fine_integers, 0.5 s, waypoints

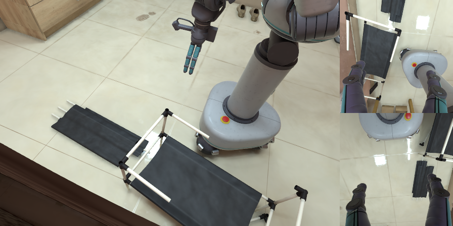R 275 15 662, 0 0 -100, 0 100 0, 83, tips 0 -50 96, 8 49 97, -8 49 97. L 253 277 677, 0 0 -100, 0 -100 0, 83, tips 0 50 96, 8 -49 97, -8 -49 97. Camera 187 702 1001, 15 -57 -81, -93 -36 8
27549,1491,66171,-6,31401,4,8320,0,-4982,9610,760,4898,9687,-760,4898,9687,25336,27663,67734,-31416,1,-2,8320,0,5002,9599,760,-4935,9670,-760,-4935,9670

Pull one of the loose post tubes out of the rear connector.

27579,1481,64788,-6,31401,4,8320,0,-4982,9610,760,4898,9687,-760,4898,9687,25368,27676,66351,-31416,1,-2,8320,0,5002,9599,760,-4935,9670,-760,-4935,9670
